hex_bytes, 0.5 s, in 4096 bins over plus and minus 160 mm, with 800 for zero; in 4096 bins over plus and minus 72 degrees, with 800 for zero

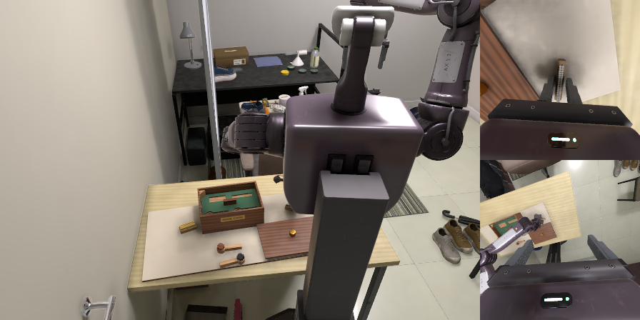R 407 421 1097, 0 100 0, 100 0 -10, 110. L 210 1044 1044, 0 100 0, 33 0 94, 24. Base. Camera 1878, -2 60 80, 100 3 0

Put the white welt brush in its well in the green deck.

8008008008008008000008058008107F27F7801FEE800800800
